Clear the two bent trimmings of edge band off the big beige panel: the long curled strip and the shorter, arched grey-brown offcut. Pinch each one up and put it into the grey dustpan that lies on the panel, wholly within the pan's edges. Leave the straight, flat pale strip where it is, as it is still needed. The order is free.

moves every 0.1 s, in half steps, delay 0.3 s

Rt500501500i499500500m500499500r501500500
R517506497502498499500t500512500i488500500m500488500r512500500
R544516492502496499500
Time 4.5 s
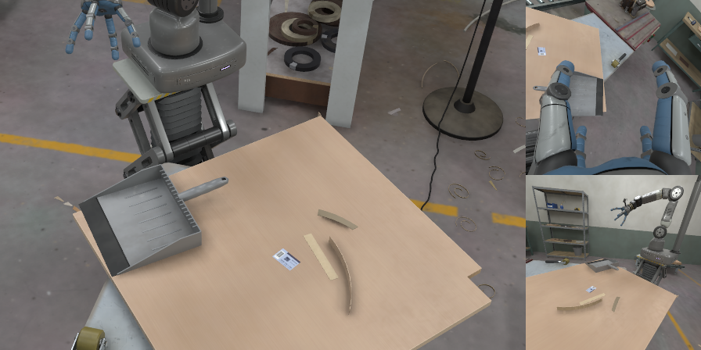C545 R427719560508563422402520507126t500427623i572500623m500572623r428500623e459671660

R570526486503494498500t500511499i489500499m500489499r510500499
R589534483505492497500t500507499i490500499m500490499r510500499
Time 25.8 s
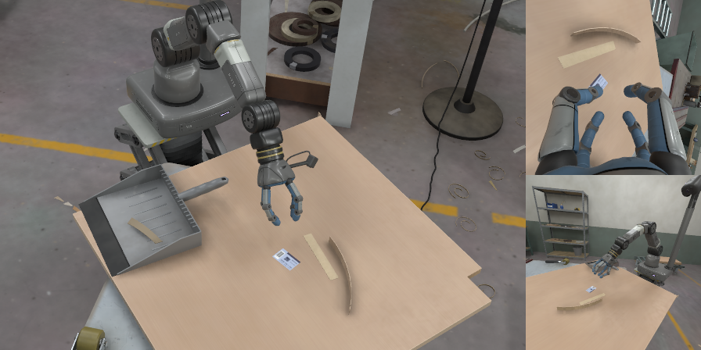C545 R528799516527573437436465432044t500472623i529500623m500529623r471500623e480734607

R564532496492492507500
R545532498
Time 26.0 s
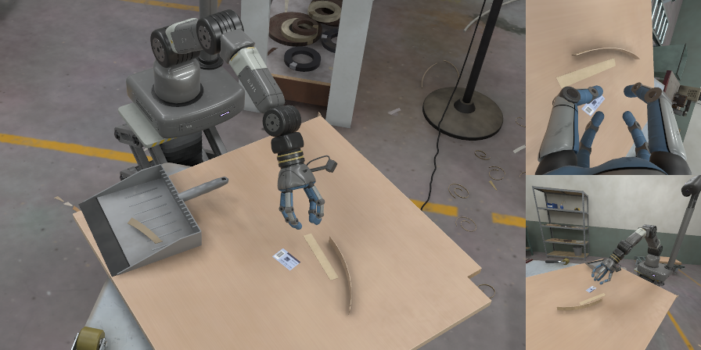C545 R542802515526570434445454430044t500472623i529500623m500529623r471500623e490744605

R523518501
R507504501
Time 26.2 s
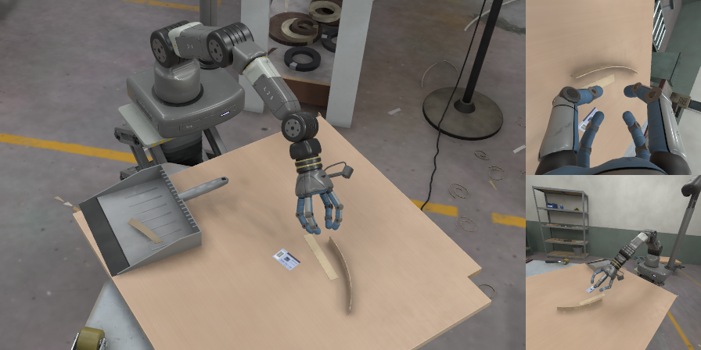C545 R549805514525569432449450430044t500472623i529500623m500529623r471500623e492748604

hold
hold
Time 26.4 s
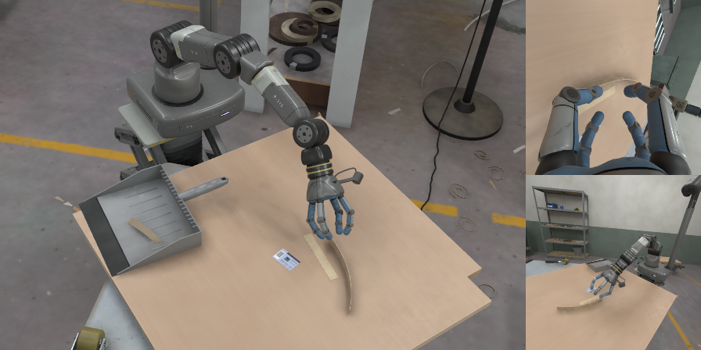C545 R555809514526569432451448430044t500472623i529500623m500529623r471500623e496755603

R496498500
hold
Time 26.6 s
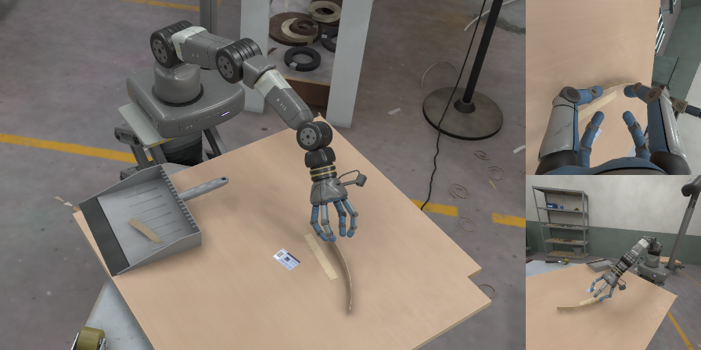C545 R556809514526568432451448430044t500472623i529500623m500529623r471500623e497756603

R499510498t500505500i495500500m500494500r505500500
R503530496500498500500
R504544495500496500500t500505500i495500500m500494500r505500500
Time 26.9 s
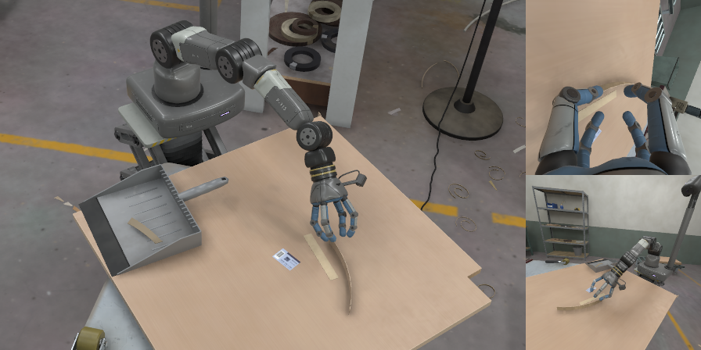C545 R556809514526568432451449430044t500472623i529500623m500529623r471500623e496756603

R501540497t500505500i494500500m500494500r505500500
R498526501t500505500i494500500m500494500r505500500
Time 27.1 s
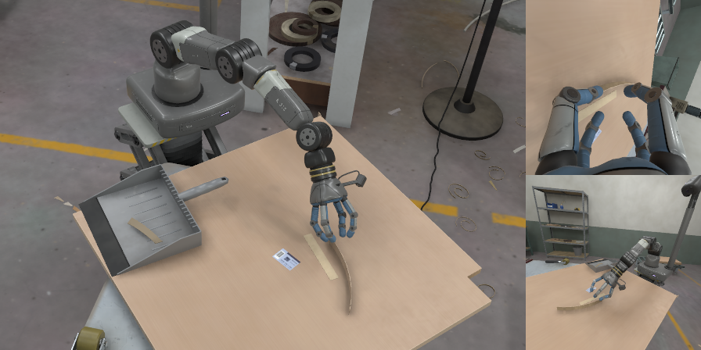C545 R556810513526568432451449430042t500472623i528500623m500528623r472500623e497756603

R498512501t500505500i494500500m500494500r505500500
R498504501t500505500i494500500m500494500r505500500
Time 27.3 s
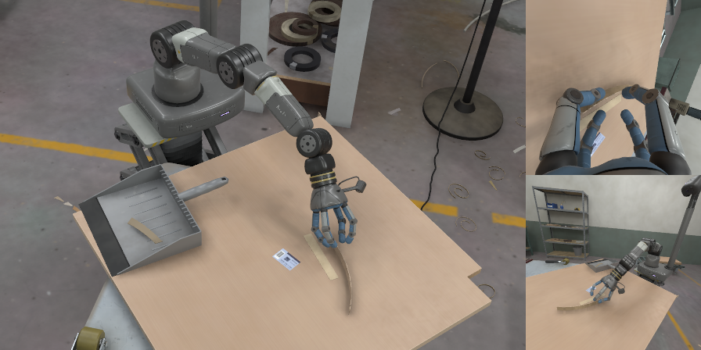C545 R557815513527568432452449429034t500476623i524500623m500524623r475500623e497760602

Rt500505500i494500500m500494500r505500500
R498500501t500505500i494500500m500494500r505500500
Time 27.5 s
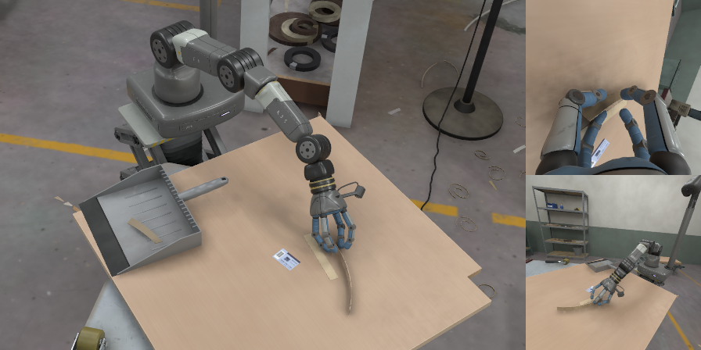C545 R557819513527568432452449429028t500479623i521500623m500521624r478500623e498762601

R498502501t500505500i494500499m500494499r505500500
Rt500505500i494500499m500494499r505500500
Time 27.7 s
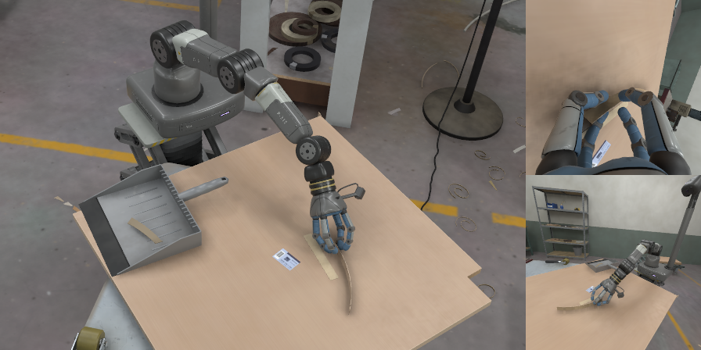C545 R557819513527568432452448429022t500482623i518500624m500518624r481500623e498762601

R497500502t500505500i494500500m500494500r505500500
R497500502t500505500i495500500m500495500r505500500
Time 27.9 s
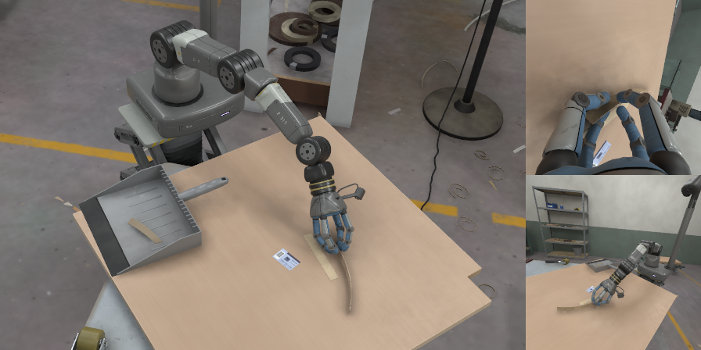C545 R557820513527568432452449429016t500485623i515500624m500514624r484500623e498762601

R498500501t500505500i495500500m500495500r505500500
R498500501t500505500i499500499m500499499r505500500
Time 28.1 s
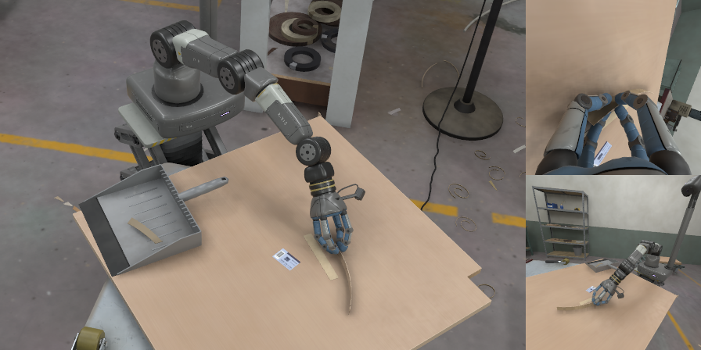C545 R557820513527568432452449429010t500488623i512500623m500511623r487500623e498763601

Rt500502499i497500498m500497498r502500499
R497500499t500505497i491500495m500490495r507500496
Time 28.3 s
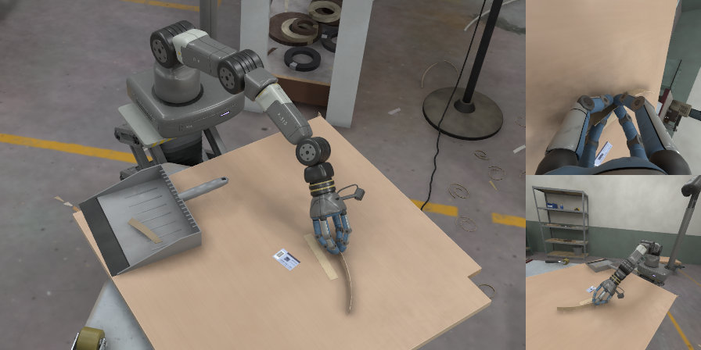C545 R557820513527568432452449429005t500491623i509500624m500509624r489500623e498762601

R497500499t500509494i485500492m500484491r513500492
R497496502t500512492i482500489m500481488r516500489
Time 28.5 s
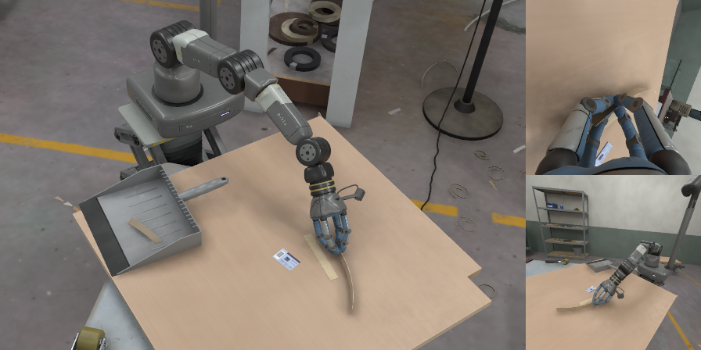C545 R557820513527568432452449429003t500492624i509500624m500508624r491500624e498763601

R497488502m500482489r515500490
R497474502t500511493
